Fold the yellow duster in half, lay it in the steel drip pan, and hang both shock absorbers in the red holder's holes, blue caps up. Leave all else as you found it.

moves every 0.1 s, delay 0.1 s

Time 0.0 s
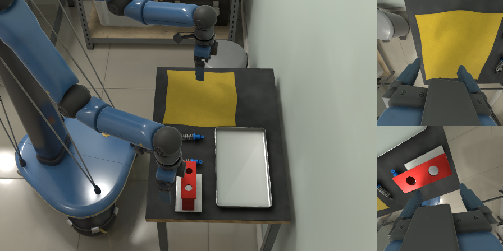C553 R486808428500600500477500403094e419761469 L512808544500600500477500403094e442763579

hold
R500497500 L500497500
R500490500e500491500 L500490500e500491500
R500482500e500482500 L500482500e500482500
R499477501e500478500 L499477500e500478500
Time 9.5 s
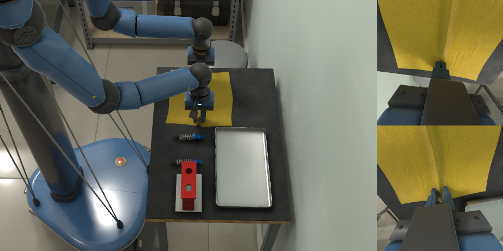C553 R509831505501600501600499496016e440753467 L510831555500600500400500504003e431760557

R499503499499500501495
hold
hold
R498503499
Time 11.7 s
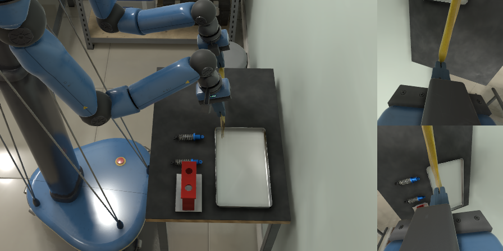C553 R527792480527596500596473499002e436756459 L528791531528596500404528502003e439759553

R530501458499500495500 L531501458500500495500
R531502459499500496500 L531503459500499496500
R531504458500500496500 L531505459500499496500
R531506459500500496500 L531506459500500496500
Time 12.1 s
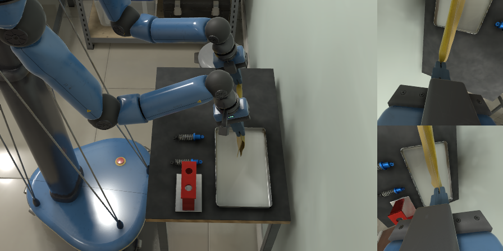C553 R541792462533594500594467499002e443753454 L542792512534594500406534501003e451755545

R530507459499500496500 L530507458500500496500
R529508459499500496500 L530508459500500496500
R527508462500500496500 L528508462500500496500
R524508467500500497500 L525508466500500497500
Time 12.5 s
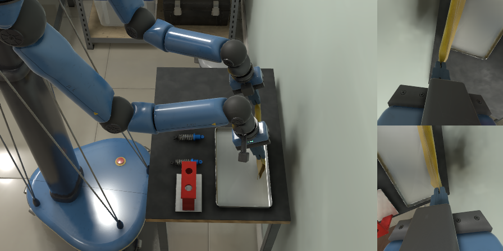C553 R555795443538592500592462500002e452749448 L555795494539592500408539501003e464747534

R519506474499500498500 L519506474500500498500
R513504483499500498500 L513504483500500498500
R506501492 L507502492
R501499498
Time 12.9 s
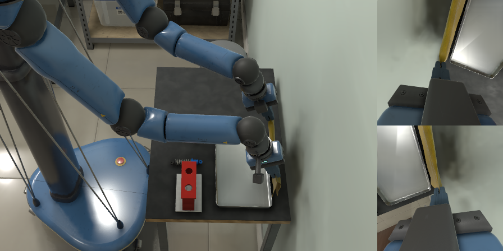C553 R563798432541591500591459500002e460745443 L563797483542591500409541501003e472739526

hold
hold
R500500500
hold
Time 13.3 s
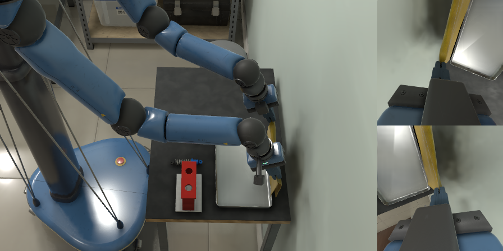C553 R564798431542591500591458500002e460744443 L564798482542591500409542501003e473738525

L500500500
hold
hold
hold
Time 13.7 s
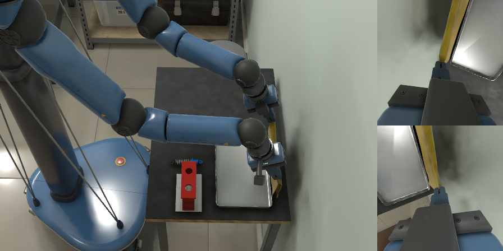C553 R564798431542591500591458500002e460744443 L565798482542591500409542501003e473738525

hold
hold
hold
hold
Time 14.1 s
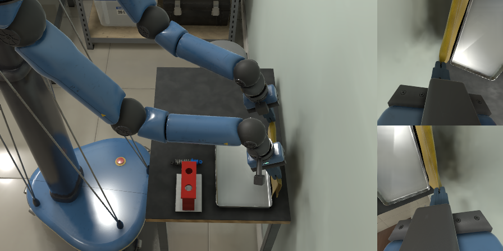C553 R564798431542591500591458500002e460744443 L564798482542591500409542501003e473738525

hold
R492506501500501501500 L491507501500500501500
R483513502500501502500 L482515501499500502500
R475518501500501502500 L475520500499500502500
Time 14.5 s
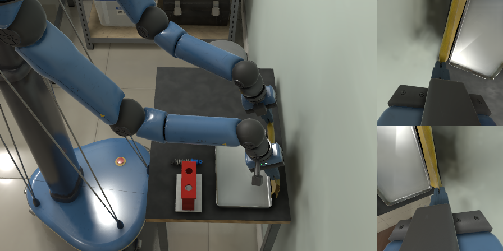C553 R561800431541591500591459499002e459745443 L562800482541591500409541501003e472739526

R470521500500500502500 L470521500500500502500
R467523500500500502500 L467522500501500502500
R467523500500500502500 L467523501500500502500
R469524501500500502500 L468524501500500502500
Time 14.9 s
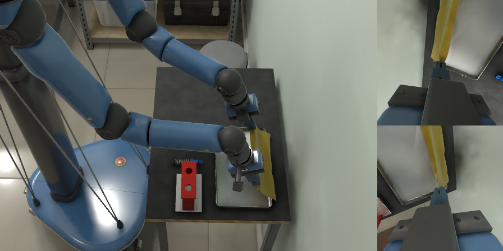C553 R548810431538593500593462499002e449751445 L549810482538592500408538500003e464745529

R470525501500500502500 L470525501500500502500
R472526500 L473526500500500502500
R476525500500500501500 L476525500
R482520500500500502500 L482520500500501501500
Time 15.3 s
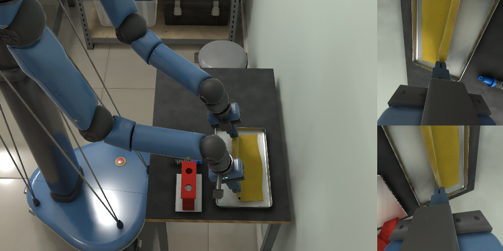C553 R535821432535593500593465499002e437755446 L536821482535594500406535500003e455750532

R488514500500500501515 L488514501500500501516
R494507500 L495507500500500501500
R499502500 L499502500
hold
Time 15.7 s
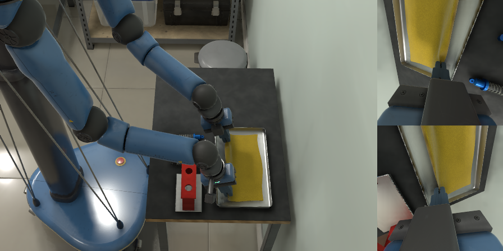C553 R531827432535594500594465499003e433757446 L531827482534594499406534501003e452752533

hold
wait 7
L499500500
hold
hold
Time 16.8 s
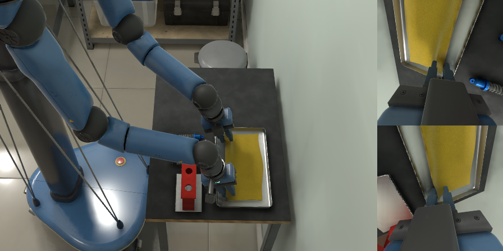C553 R531827432534594500594466499017e433757446 L531827482534594500406534501019e453752533

hold
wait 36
R494488500 L494488500
R489477501500502501500 L489477502
R490479502500508503500 L491477510
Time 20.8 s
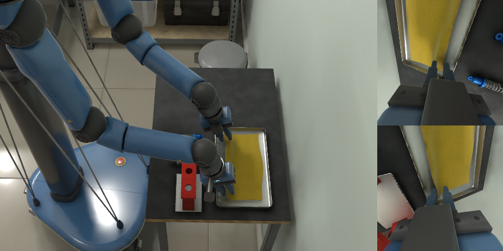C553 R529823432534594500594466498017e432757447 L530823482534594499406534501019e451752534

R494485504501514504500 L497481517
R496489508501517505500 L500485520
R497491512501518506500 L500487521
R496492516501518506500 L500488522
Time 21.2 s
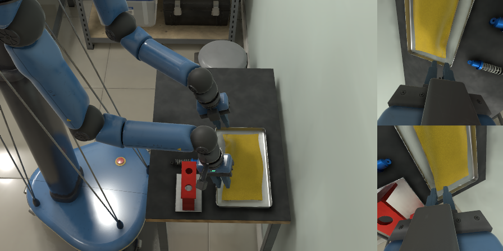C553 R526817434527596494593472478017e431757448 L528815489534594499406534501019e446755539

R494493519501518505519 L499488522
R492494523501518505500 L498489522
R491496525501518505500 L498490522500500500540
R491497527501518506500 L498491522500500500540
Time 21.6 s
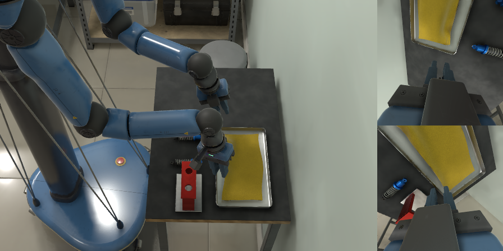C553 R524814444517598489585480452027e433757450 L528810499534594499406534501019e442757545

R492499528501518506500 L499492522500500500540
R492500530502518505500 L499494521500500500540
R491501530502518505500 L499495521501500500535
R490501530501517506500 L498496521
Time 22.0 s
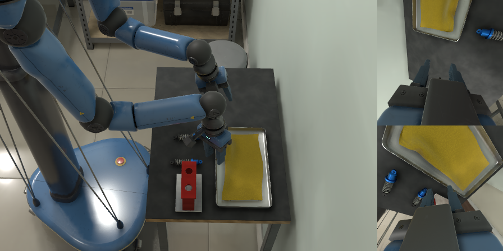C553 R520814456506599488570487430036e436756454 L527807509534594499406534501057e438758549

R491502530501517506500 L498496520
R491503529502518505500 L497496519
R491504528502518505500 L498497518
R491505527501518505500 L498498518
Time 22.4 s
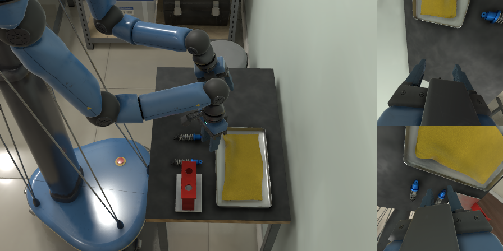C553 R516815469494599489549494413036e441754458 L526805518534594499406534501070e435759552

R492505525501518505500 L498498517
R493506521502518506500 L498498515
R494507518502518506500 L498499514
R495507515501518505500 L498500513
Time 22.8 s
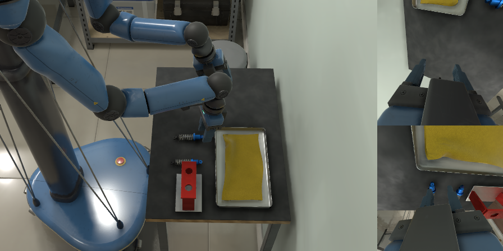C553 R512817480483598494524498403036e445752461 L525804525534594500406534501070e432760554

R495506511501517504500 L498500511
R497505506501513503500 L499500508
R498504503501509503500 L499499505
R499502501501505502500
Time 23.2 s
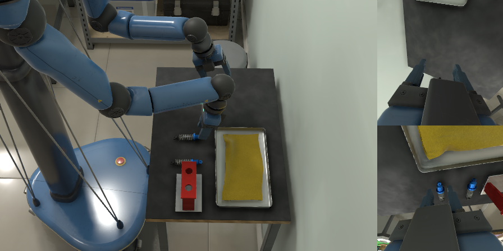C553 R510820484476597500501500400036e448751462 L524804529534594499406534501070e430760556

L500500501
hold
hold
R499510500
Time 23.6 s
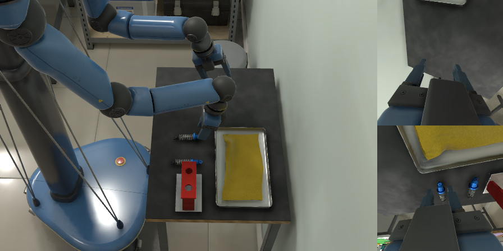C553 R510821484475597501498501400036e449750462 L524804530534594500406534501070e429760556

R497520500499500499500
R497521500
R498518500
R499510500
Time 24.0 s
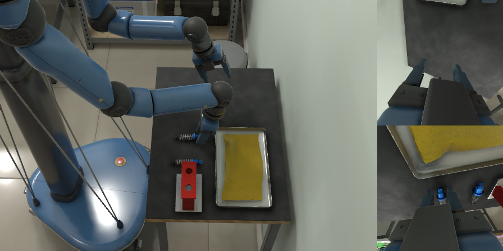C553 R509828484476597500498500400036e449750462 L524804530534594500406534501070e429760556

hold
hold
R500499500500500500463
R500500500
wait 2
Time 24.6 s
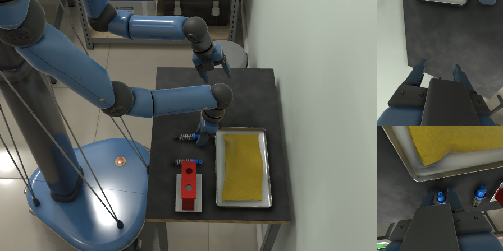C553 R509830484476597500498500400036e450750463 L524804530534594500406534501070e429760556

hold
hold
hold
hold
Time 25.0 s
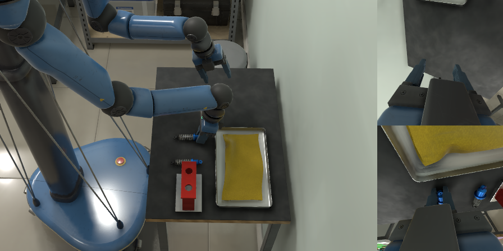C553 R509830484476597500498500400016e450750463 L524804530534594500406534501070e429760556

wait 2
R501489499499501496500
R502478498498502492500
R501468496497503488500
R501461494496504485500
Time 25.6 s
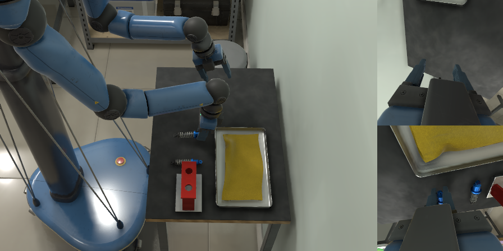C553 R510824484484599499496498400016e445752462 L524804530534594500406534501070e429760556

R501460492495504484500
R501461488495504483500
R501465485495505482500
R501468483495505483500
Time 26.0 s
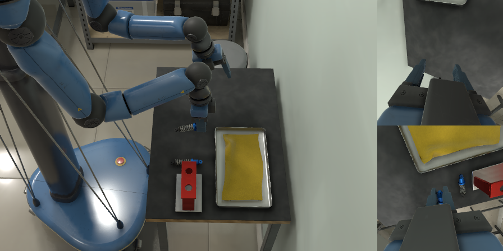C553 R510808480506600493489494401016e431757458 L524804530534594500406534501070e429760556

R500471480495505483500
R498474478494505482500
R497478476494505482500
R497480474495505482500
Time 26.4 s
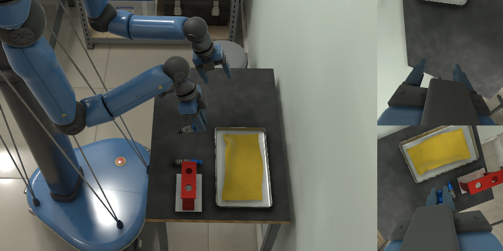C553 R510794470535592483478490403016e418759454 L524804530534594500406534501070e429760556

R497482472495505482500
R496485471495504483500
R495487470495504483500
R495489468495505482500
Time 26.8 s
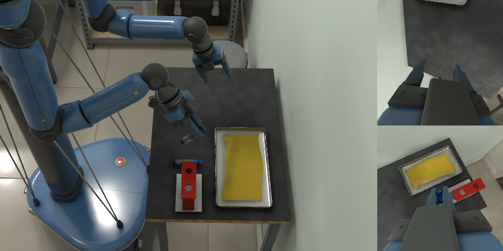C553 R508786457556578474469491405016e403760449 L524804530534594500406534501070e429760556

R494491467495505482500
R493493467495505482500
R493495465494505482500
R493497465494505483500
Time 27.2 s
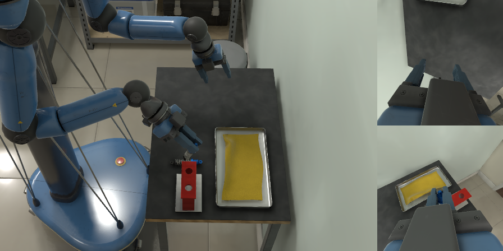C553 R506783443573558464460494409016e387757445 L524804530534594500406534501070e429760556

R492498466495505483500
R492499468496504484500
R493500475497503487500
R495500482497503491500
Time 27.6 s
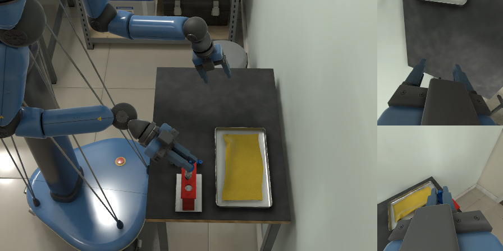C553 R502782428582536455453498412016e375753448 L524804530534594500406534501070e429760556

R498500491
R500501497
hold
hold
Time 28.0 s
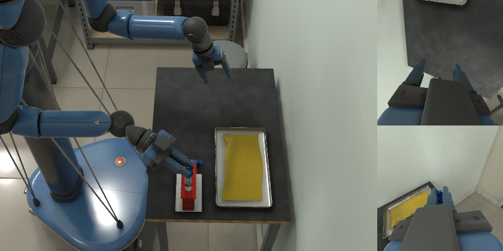C553 R502782424583530453451499413016e374753450 L524804530534594500406534501070e429760556

R500508501501500499500
R500517501
R499522501
R499524500
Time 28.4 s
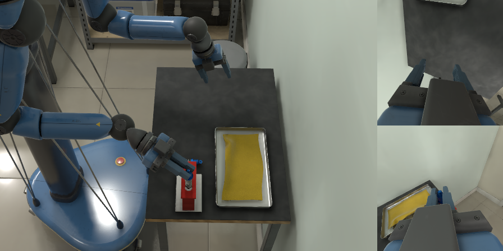C553 R502787425583530453451500413016e374753450 L524804530534594500406534501070e429760556

R500528500
R500530500
R500524500
R500515500
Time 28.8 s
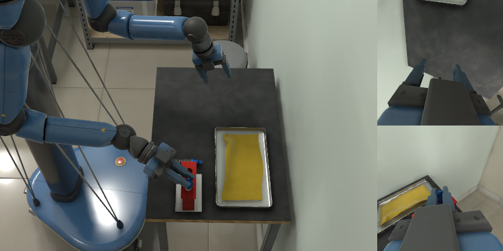C553 R502800425583530453451500413016e377754450 L524804530534594500406534501070e429760556

R500507500
hold
hold
hold
hold
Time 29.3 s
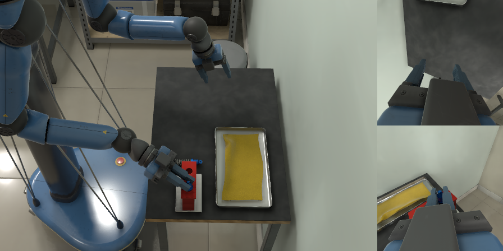C553 R502802425583530453451500413016e379754450 L524804530534594500406534501070e429760556

R499501500500500500513
hold
R500501500
hold
hold
